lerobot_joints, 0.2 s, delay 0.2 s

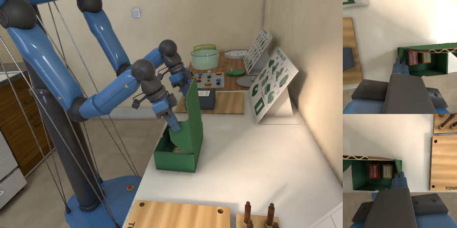R joints 1 15 109 4 -103 -13, 574 -211 1003, 35 7 -93, 23 -97 2, 2. L joints -23 21 101 -4 -101 7, 575 24 1005, 35 -7 -93, -24 -97 -1, 2. Torso joints 742. Base. Camera 790 -878 1426, -28 84 -47, 96 26 -11
{"right_j1.pos": 1.4, "right_j2.pos": 15.1, "right_j3.pos": 108.7, "right_j4.pos": 4.4, "right_j5.pos": -103.0, "right_j6.pos": -12.8, "right_grip.pos": 2, "left_j1.pos": -22.8, "left_j2.pos": 20.6, "left_j3.pos": 100.8, "left_j4.pos": -3.9, "left_j5.pos": -100.8, "left_j6.pos": 7.2, "left_grip.pos": 2, "t1.pos": 742.4, "forward.pos": 0.0, "left.pos": 0.0, "turn_left.pos": 0.0}

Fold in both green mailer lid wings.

{"right_j1.pos": -3.5, "right_j2.pos": 13.3, "right_j3.pos": 110.4, "right_j4.pos": -3.0, "right_j5.pos": -101.4, "right_j6.pos": 6.9, "right_grip.pos": 0, "left_j1.pos": -27.5, "left_j2.pos": 20.8, "left_j3.pos": 99.6, "left_j4.pos": -11.3, "left_j5.pos": -100.5, "left_j6.pos": 27.1, "left_grip.pos": 0, "t1.pos": 742.4, "forward.pos": 0.1, "left.pos": 0.1, "turn_left.pos": 0.0}
